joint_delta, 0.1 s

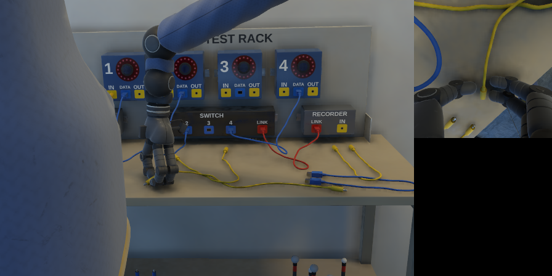R joints 90 41 -116 105 -63 0 -53, 684 -212 804, -8 9 -99, -90 -43 4, 23, tips 0 -23 159, 15 22 160, -15 22 160. Torso joints 755. Camera -501 -284 1294, 95 -5 -30, -6 -100 -3

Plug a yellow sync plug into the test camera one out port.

R501499501502499500503490t500506500i500495500m500495500
